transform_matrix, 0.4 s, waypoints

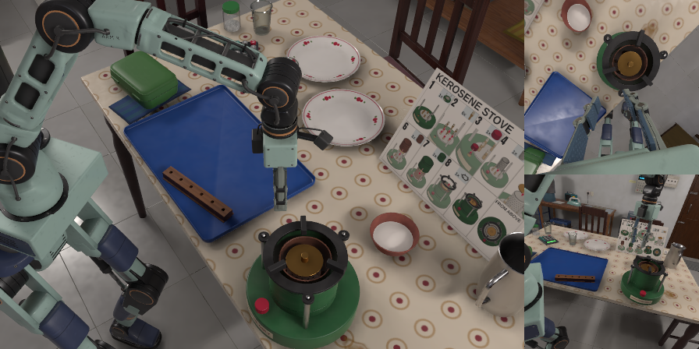R 553 152 1073, 1 0 -100, 38 -92 0, 52. Base. Camera 803 -515 1958, -26 60 -76, 93 38 -2
matrix: 0.923 0.385 0.008 0.553 0.385 -0.923 0.002 0.152 0.008 0.001 -1.000 1.073; gripper: 0.052
base: 0.000 0.000 0.000

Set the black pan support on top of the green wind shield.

done
